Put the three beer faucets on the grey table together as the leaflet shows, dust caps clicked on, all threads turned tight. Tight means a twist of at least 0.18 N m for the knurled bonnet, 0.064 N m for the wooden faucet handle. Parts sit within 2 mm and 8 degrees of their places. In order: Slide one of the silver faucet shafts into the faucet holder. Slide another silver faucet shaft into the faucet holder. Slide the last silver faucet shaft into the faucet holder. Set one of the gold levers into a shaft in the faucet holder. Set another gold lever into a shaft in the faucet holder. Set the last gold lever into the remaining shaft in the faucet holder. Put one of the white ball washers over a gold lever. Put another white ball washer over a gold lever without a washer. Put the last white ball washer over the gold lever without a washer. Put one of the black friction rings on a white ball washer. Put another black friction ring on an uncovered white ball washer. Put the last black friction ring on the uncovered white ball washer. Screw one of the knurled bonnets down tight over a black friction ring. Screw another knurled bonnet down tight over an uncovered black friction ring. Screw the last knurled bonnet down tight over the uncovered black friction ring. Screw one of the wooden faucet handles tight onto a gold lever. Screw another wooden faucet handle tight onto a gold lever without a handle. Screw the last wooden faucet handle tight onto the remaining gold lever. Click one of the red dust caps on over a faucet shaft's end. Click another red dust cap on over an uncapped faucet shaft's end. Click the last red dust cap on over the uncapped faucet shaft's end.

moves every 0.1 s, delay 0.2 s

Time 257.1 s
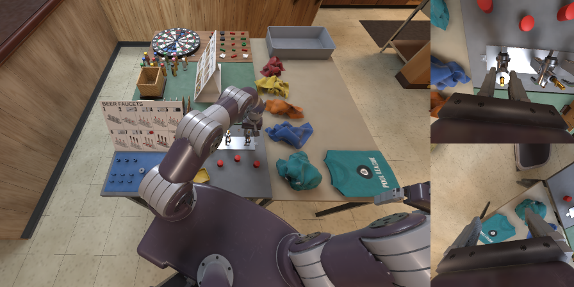C560 R639641273501600500410501543094e590538254 L545703380500600500402500521029e514598339 E525560

L499501499500554500500
L499501499501554501500
L499501499501554501500
L499501499500554500500
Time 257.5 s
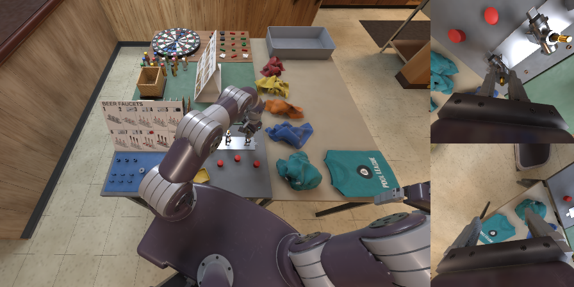C560 R639641273501600500410501543094e590538253 L545703380501600499448501585029e514598339 E525560

L499501499500554500500
L499501499501554500500
L499501499501554500500
L499501499500554500500
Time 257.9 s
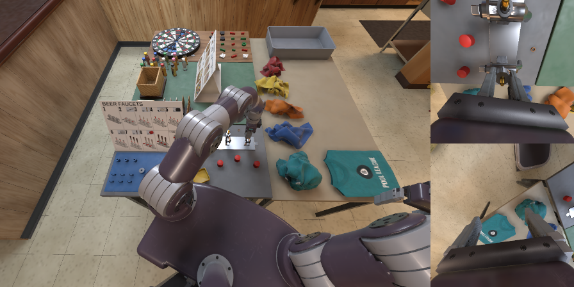C560 R639641273501600500410501543094e590538253 L545703380500600500526500596029e514598339 E525560

Re500500501 L500501499500553500500e499506498
L500501498501554500500
L500501498501555500500
L499501498500553500500
